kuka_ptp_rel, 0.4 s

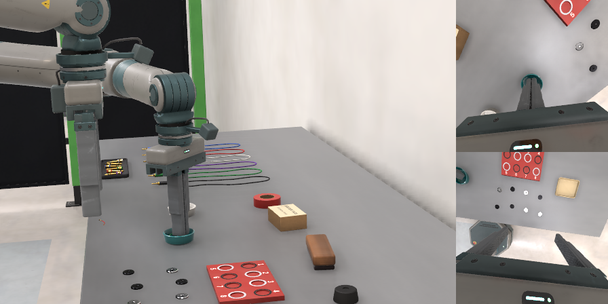R joints -14 113 11 110 109 -79 23, 465 -533 188, 0 0 -100, 0 -100 0, 128. L joints 84 -16 -90 56 84 -88 32, 611 -223 27, 0 0 -100, -64 -77 0, 1. Torso joints 681. Camera 508 -1601 464, 14 97 -21, 99 -15 -4

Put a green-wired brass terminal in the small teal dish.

L: PTP_REL {A1 -0.25, A2 0.04, A3 -0.17, A4 0.07, A5 -0.15, A6 0.22, A7 0.05}
L: GRIP(4.4)
